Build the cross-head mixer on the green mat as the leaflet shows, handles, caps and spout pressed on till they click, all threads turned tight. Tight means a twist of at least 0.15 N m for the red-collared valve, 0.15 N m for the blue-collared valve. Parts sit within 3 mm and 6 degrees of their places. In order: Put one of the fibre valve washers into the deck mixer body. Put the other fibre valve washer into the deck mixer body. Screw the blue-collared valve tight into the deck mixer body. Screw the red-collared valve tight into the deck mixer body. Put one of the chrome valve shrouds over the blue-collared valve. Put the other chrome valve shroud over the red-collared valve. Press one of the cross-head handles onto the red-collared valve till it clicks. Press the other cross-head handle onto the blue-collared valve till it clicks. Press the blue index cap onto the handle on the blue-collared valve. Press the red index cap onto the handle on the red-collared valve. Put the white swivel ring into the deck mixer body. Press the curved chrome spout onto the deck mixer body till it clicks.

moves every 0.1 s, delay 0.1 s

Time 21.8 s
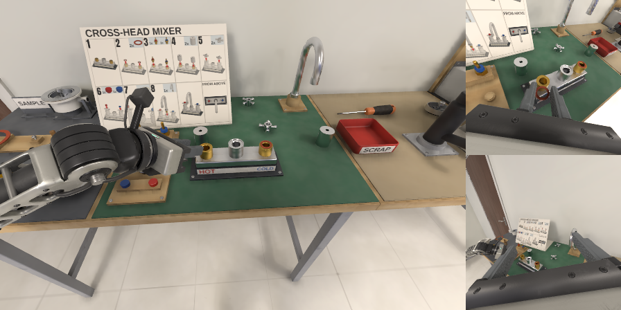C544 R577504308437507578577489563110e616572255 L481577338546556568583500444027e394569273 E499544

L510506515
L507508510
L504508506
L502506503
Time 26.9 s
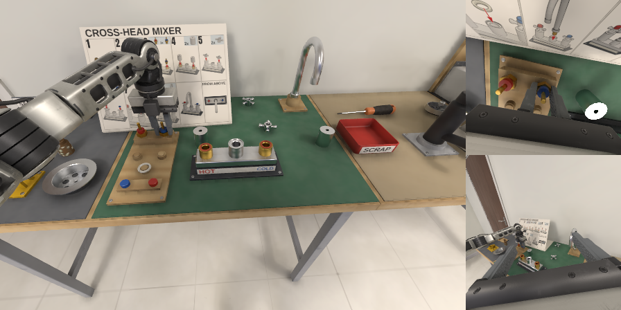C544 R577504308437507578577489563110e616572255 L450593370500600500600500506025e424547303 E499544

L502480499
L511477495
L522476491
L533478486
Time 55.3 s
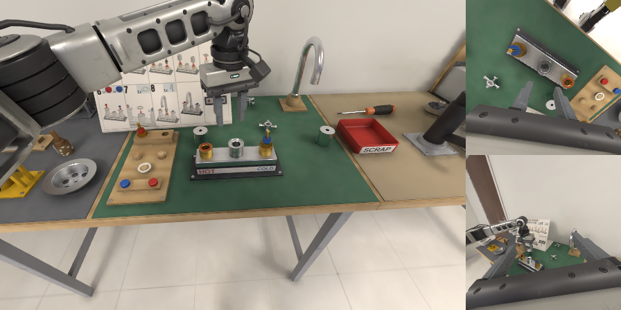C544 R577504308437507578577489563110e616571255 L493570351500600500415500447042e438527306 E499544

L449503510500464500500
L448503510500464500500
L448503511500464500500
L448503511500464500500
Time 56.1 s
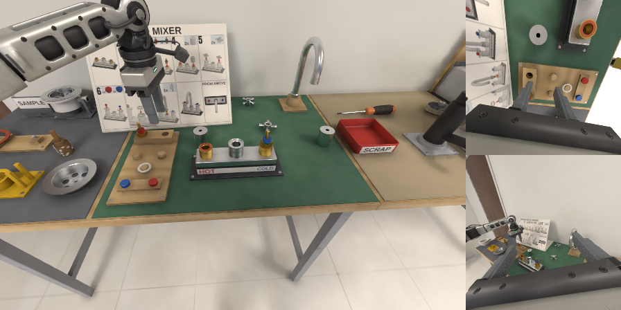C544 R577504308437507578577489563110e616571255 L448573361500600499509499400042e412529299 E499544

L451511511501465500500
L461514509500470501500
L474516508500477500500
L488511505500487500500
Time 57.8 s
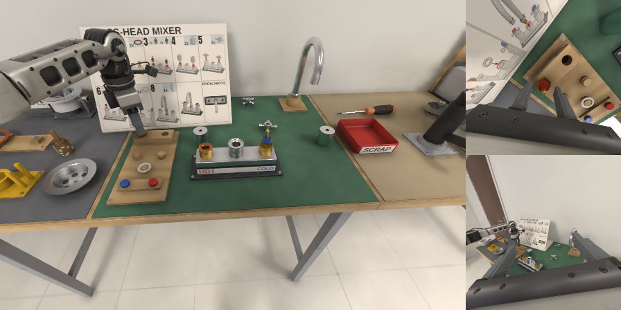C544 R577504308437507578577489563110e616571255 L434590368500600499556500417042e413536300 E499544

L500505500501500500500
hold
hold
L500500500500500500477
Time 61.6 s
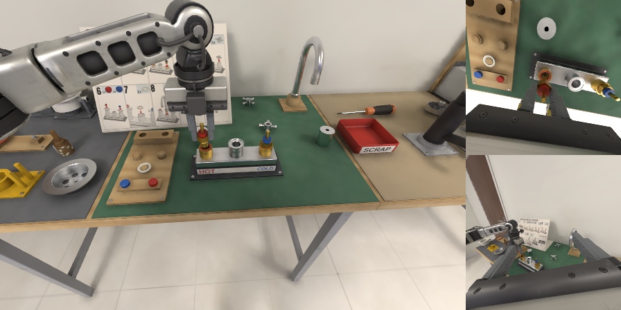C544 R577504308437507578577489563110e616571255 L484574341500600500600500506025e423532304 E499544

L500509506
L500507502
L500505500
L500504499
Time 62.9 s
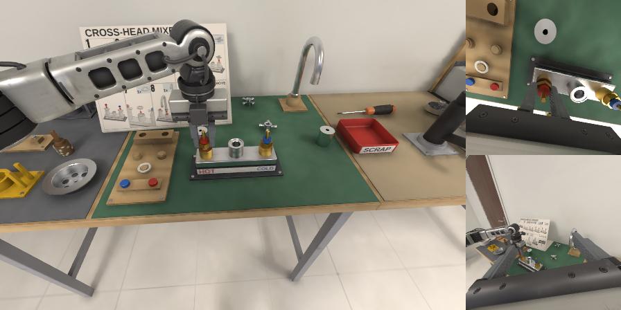C544 R577504308437507578577489563110e616571255 L484581343500600500600500506025e423535304 E499544

L499501501
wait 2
L499501500500523500500
L500501500500546500500
L500501500500554500500
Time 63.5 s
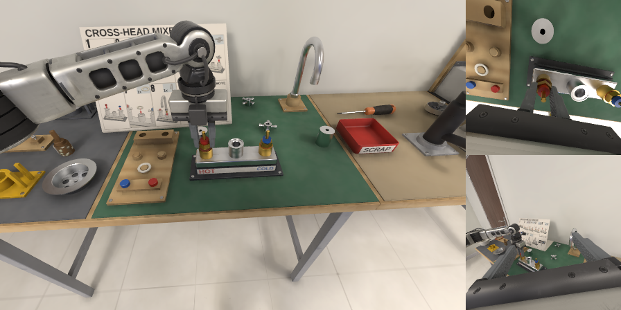C544 R577504308437507578577489563110e616571255 L484581343500600500600500492025e423535304 E499544

L500501500500555500500
L501501500500555500500
L501501500500555500500
L501501499500555500500
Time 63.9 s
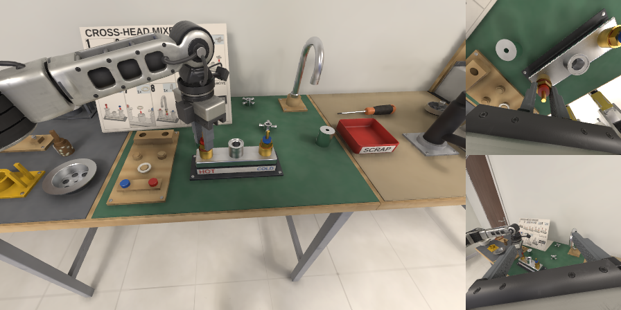C544 R577504308437507578577489563110e616571255 L484581343500600500562500421025e423534304 E499544

L501501499500555500500
L501501499500555501500
L502501499500555500500
L502501498500555500500
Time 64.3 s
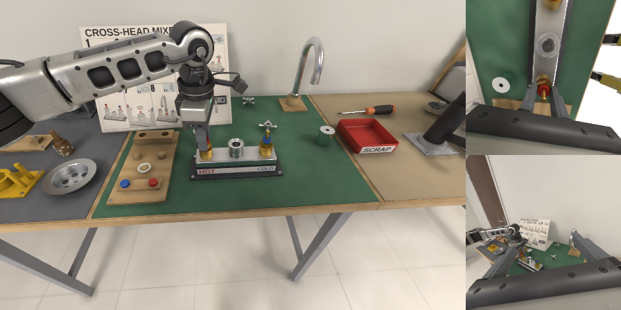C544 R577504308437507578577489563110e616571255 L484581343500600500473500404025e423534304 E499544

L501501498500555500500
L501501497500555500500
L501501497500555500500
L501501497500556500500
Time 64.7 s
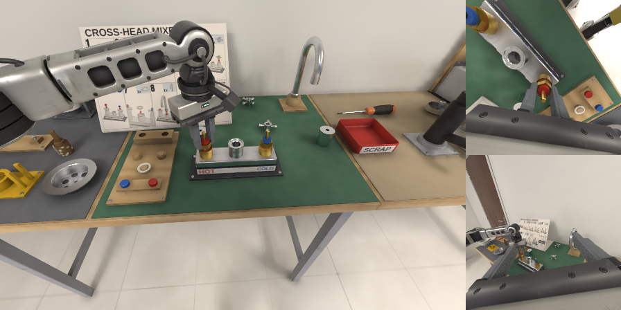C544 R577504308437507578577489563110e616571255 L484581343500600501411500455025e423533304 E499544

L501501497500555501500
L500501497499555501500
L500501497499554501500
L499501497499545501500
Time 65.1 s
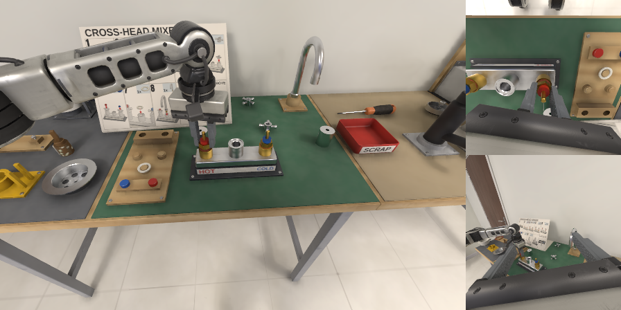C544 R577504308437507578577489563110e616571255 L484581343500600501407500537025e423533304 E499544

L499501497499533501500
L499501497499519501500
L499501497499506501513
hold
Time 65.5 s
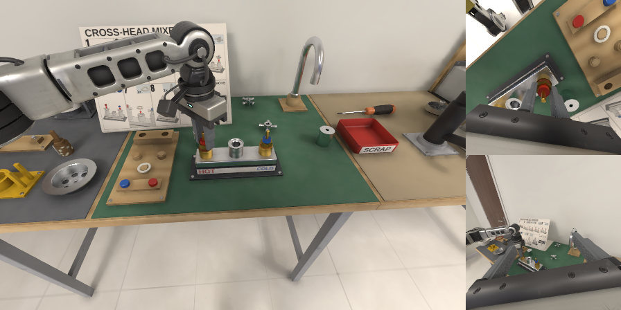C544 R577504308437507578577489563110e616571255 L484581343501600501429500571025e423533304 E499544

L499501499500500501500
hold
L500500500500496500500
L500499500500476500500
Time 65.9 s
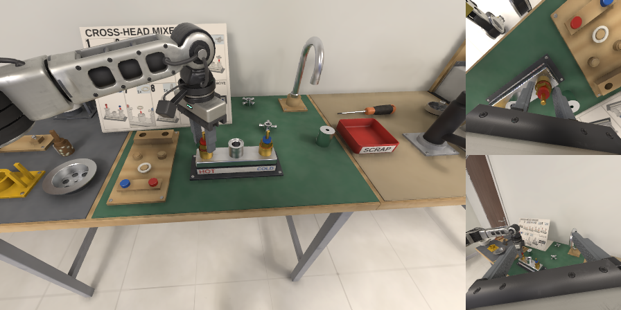C544 R577504308437507578577489563110e616571255 L484582343500600500430500571038e423533304 E499544

L500500500500456500500
L501500500500447500500
L501500500500446500500
L500500500500446500500
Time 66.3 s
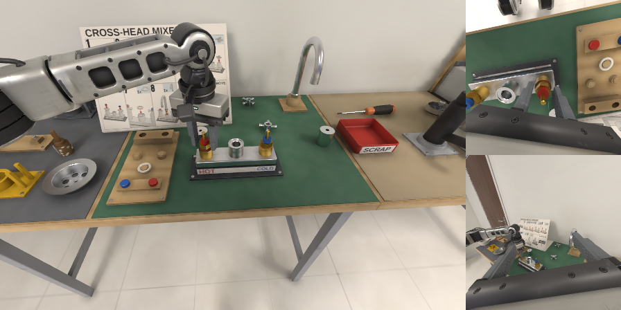C544 R577504308437507578577489563110e616571255 L484582343500600500401500513038e424533304 E499544

L500500500500445500500
L500500500501445500500
L500500500501445500500
L500500500500445499500
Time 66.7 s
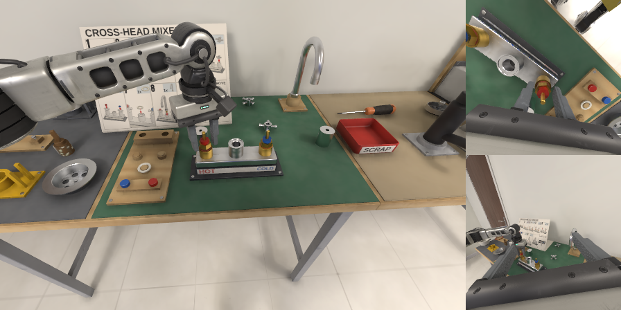C544 R577504308437507578577489563110e616571255 L484582343499600500417500444038e424534304 E499544

L500500500500446499500
L500500500500446500500
L500500500500445500500
L500500500500445500500
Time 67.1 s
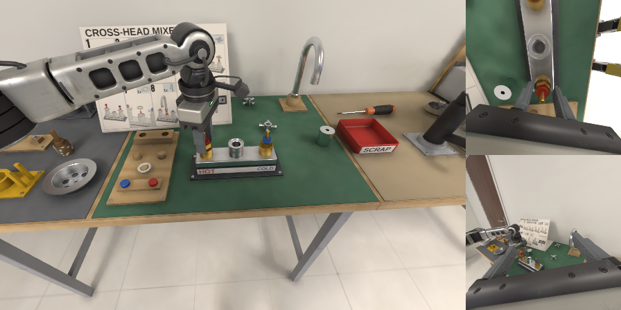C544 R577504308437507578577489563110e616571255 L484582343500600500497500400038e424534304 E499544

L499500500500446500500
L500500500500446500500
L500500500500445500500
L500500500500445500500
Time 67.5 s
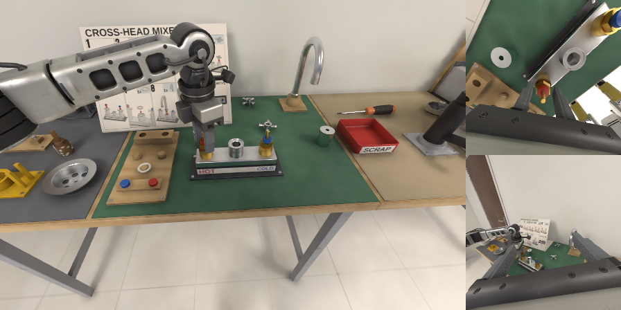C544 R577504308437507578577489563110e616571255 L484582343500600500564500423038e423535304 E499544

L500500500500445500500
L500500500500445500500
L500500500500446500500
L500500500500446500500
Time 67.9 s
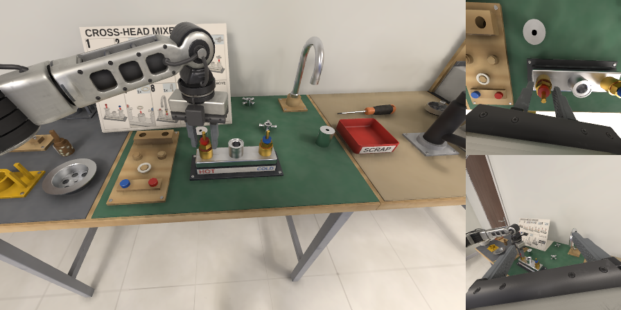C544 R577504308437507578577489563110e616571255 L484582343500600500600500497038e424536304 E499544

L500500500500445500500
L500500500500445500500
L500500500500447500500
L500500500500457500500
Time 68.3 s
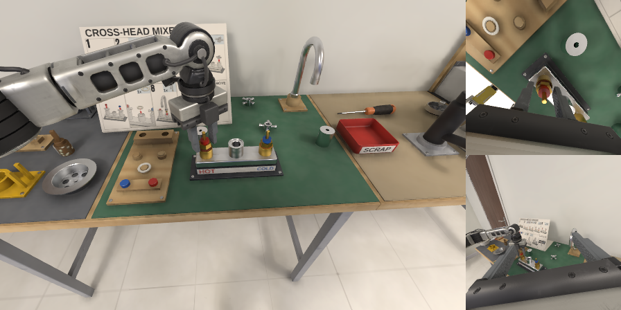C544 R577504308437507578577489563110e616571255 L484582343500600500569500572038e424536304 E499544

L500500500500469500500
L500500500500483500500
L500500500500494500500
hold
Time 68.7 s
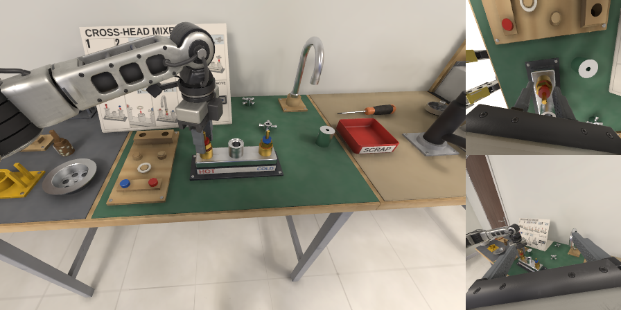C544 R577504308437507578577489563110e616571255 L484582343500600500527500596038e424537304 E499544

hold
L500500500500501500482
hold
hold
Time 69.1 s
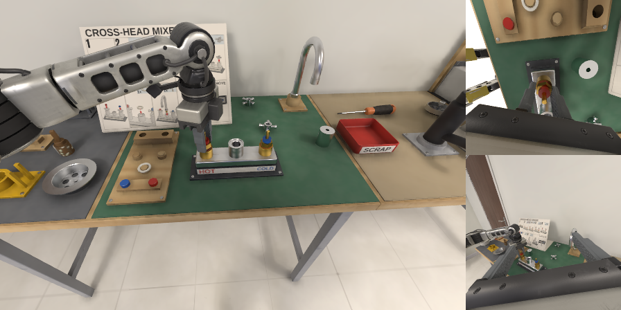C544 R577504308437507578577489563110e616571255 L484582343500600501527499596025e424537304 E499544

L500500498
L500500498499504500500
L500500498499523500492
L500500498500544501500
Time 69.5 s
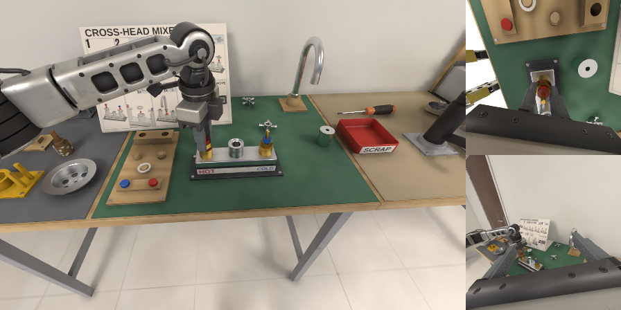C544 R577504308437507578577489563110e616571255 L484582343500600500533500594025e424537304 E499544

L500500498500553501500
L500500498500555500500
L500500498499556500500
L500500498499556501500
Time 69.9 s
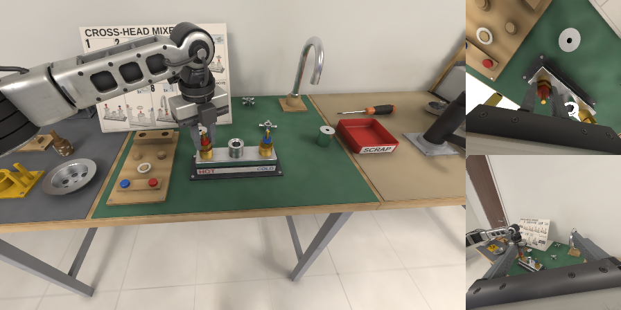C544 R577504308437507578577489563110e616571255 L484582343500600500594500533025e424536304 E499544

L500500498500556501500
L500500498500555501500
L500500498500555501500
L500500498499556501500
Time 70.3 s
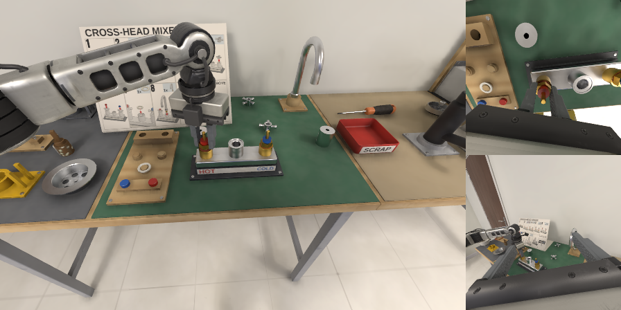C544 R577504308437507578577489563110e616571255 L484582343500600501593500462025e423535304 E499544

L500500498499556501500
L500500498500556501500
L500500498500556500500
L500500498500555500500
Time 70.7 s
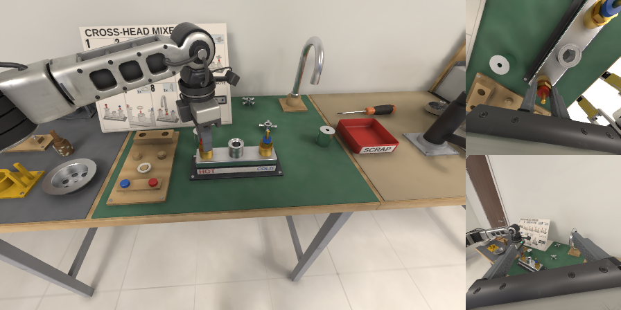C544 R577504308437507578577489563110e616571255 L484582343500600501533501406025e423535304 E499544

L500500498500555501500
L500500498500556501500
L500500498500556501500
L500500498499556501500
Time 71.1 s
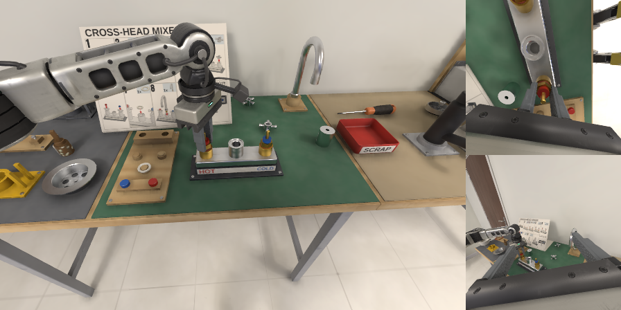C544 R577504308437507578577489563110e616571255 L484582343500600501453501412025e423534304 E499544

L500500498499556501500
L500500498500556500500
L500500498500555501500
L500500498500555501500
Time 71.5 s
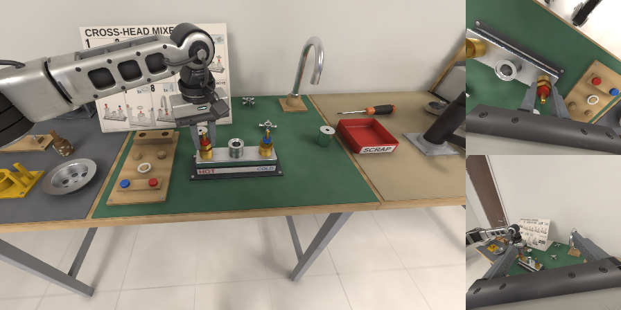C544 R577504308437507578577489563110e616571255 L484582343500600501401500486025e423534304 E499544

L500500499499556501500
L500500499499554501500
L500500499500544500500
L500500498500532500500
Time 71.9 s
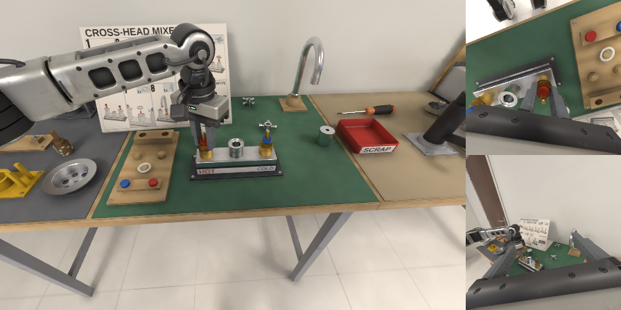C544 R577504308437507578577489563110e616571255 L484582343500600500415500553025e423534304 E499544

L500500498500518501500
hold
hold
L500500500500500500500
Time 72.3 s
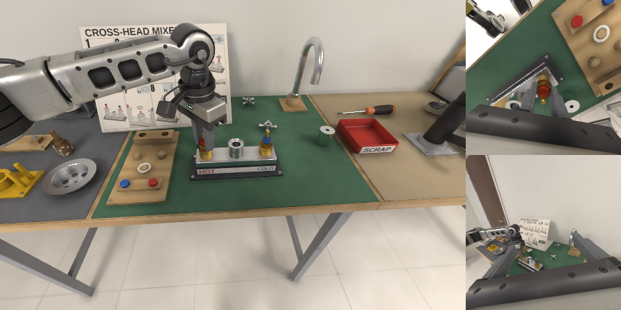C544 R577504308437507578577489563110e616571255 L484582343500600501430500571025e423533304 E499544

hold
hold
hold
L500500499500500500513
hold
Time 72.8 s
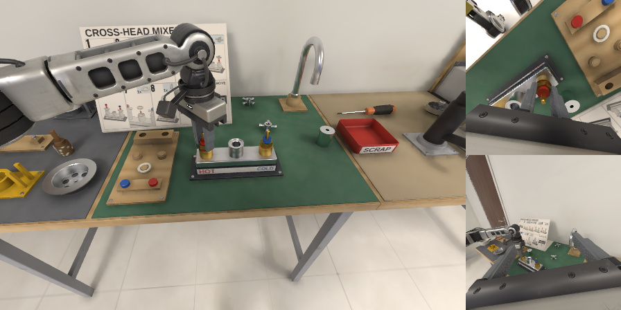C544 R577504308437507578577489563110e616571255 L484582343500600500430500571038e423533304 E499544

L500500500500498500500
L500500500500481500500
L500500499500460500500
L500500499500449500500
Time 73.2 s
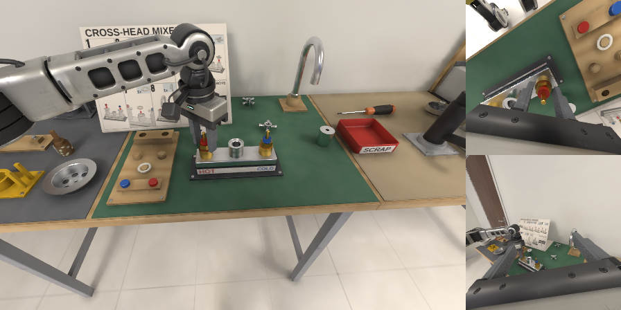C544 R577504308437507578577489563110e616571255 L484582343500600500417500555038e423533304 E499544

L500500500500446500500
L500500500500445500500
L500500500500445500500
L500500500500445500500
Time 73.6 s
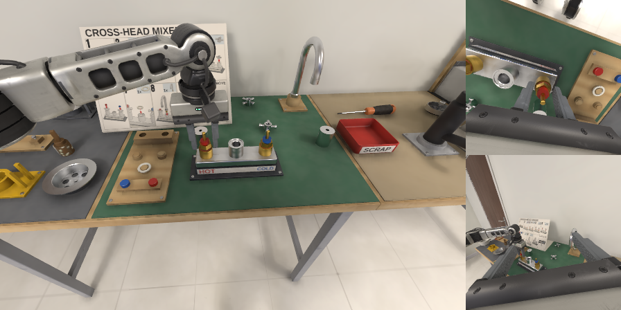C544 R577504308437507578577489563110e616571255 L484582342500600500403500476038e423534304 E499544

L500500501500445500500
L500500500500446499500
L500500500500446499500
L500500500500445500500
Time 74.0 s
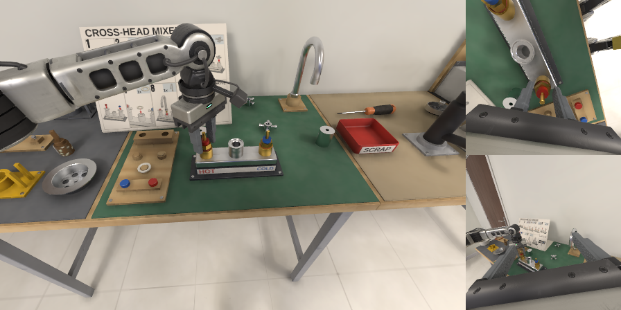C544 R577504308437507578577489563110e616571255 L484582343500600500462500408038e423535304 E499544

L500500500500445500500
L500500500500445500500
L500500500500445500500
L500500500500446500500
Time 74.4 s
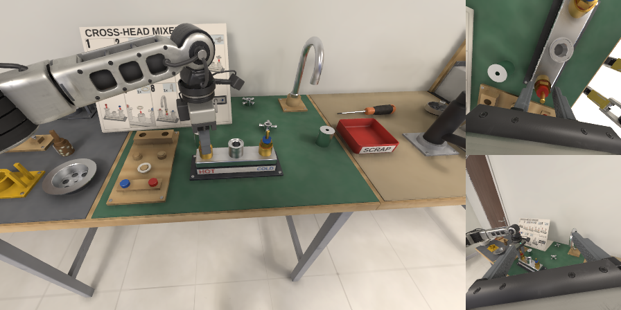C544 R577504308437507578577489563110e616571255 L484582343500600500534500406038e423535304 E499544

L500500500500446500500
L500500500500445500500
L500500500500445500500
L500500500500446500500
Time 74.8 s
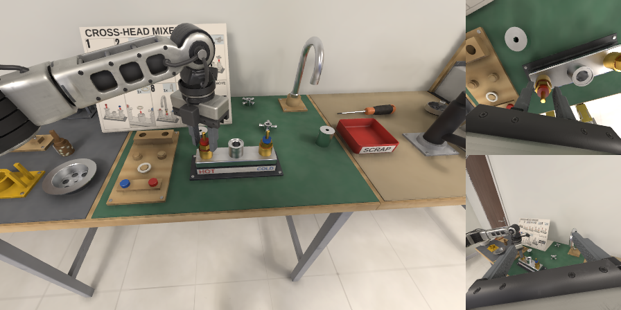C544 R577504308437507578577489563110e616571255 L484582343500600500596500472038e424536304 E499544

L500500500500446500500
L500500500500445500500
L500500500500445500500
L500500500500445500500
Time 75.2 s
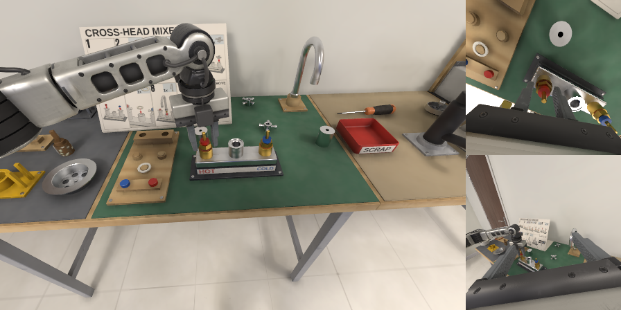C544 R577504308437507578577489563110e616571255 L484582343500600500590500543038e424536304 E499544

L500500500500446500500
L500500500500455500500
L500500500500466500500
L500500500500480500500
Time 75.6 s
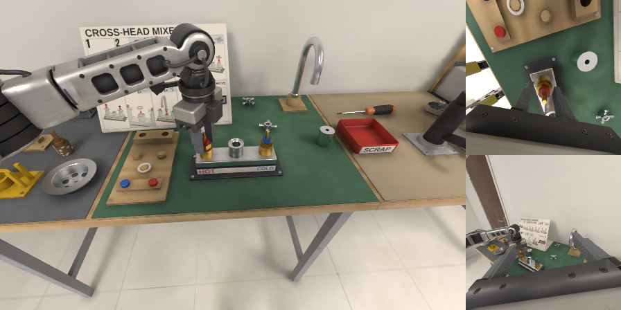C544 R577504308437507578577489563110e616571255 L484582343500600500533500594038e424537304 E499544

hold
L500501500500499500500
L500501500500500500482
L500500500
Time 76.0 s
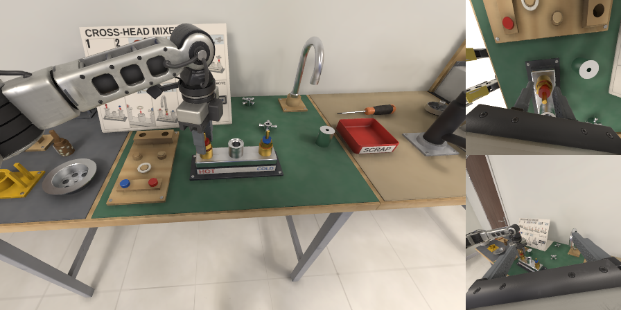C544 R577504308437507578577489563110e616571255 L484582343500600500527499596038e424538304 E499544

hold
hold
L500500498499502500500
L500500498499519501492
L500500498500541501500
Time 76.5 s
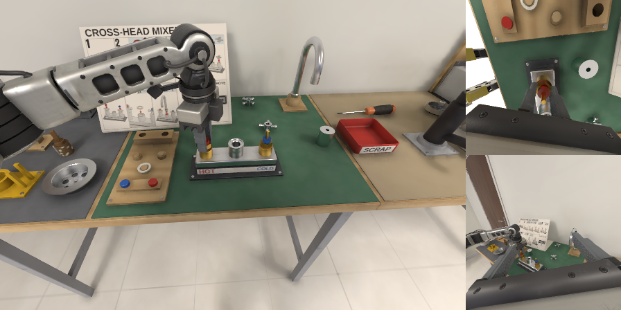C544 R577504308437507578577489563110e616571255 L484582343500600501527499596025e424538304 E499544

L500500499499552500500
L500500499499555500500
L500500499500555501500
L500500499500555501500
